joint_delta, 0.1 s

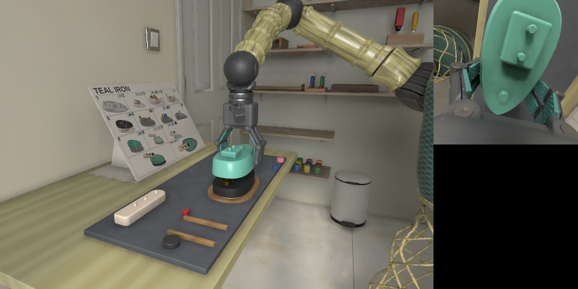R joints 128 32 48 111 -64 -63 2, 687 -113 87, -1 0 -100, 85 -53 0, 88. Torso joints 512. Camera 830 582 306, -11 -96 -25, -99 12 0

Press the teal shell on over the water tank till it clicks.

R486500497504483513509491 T499
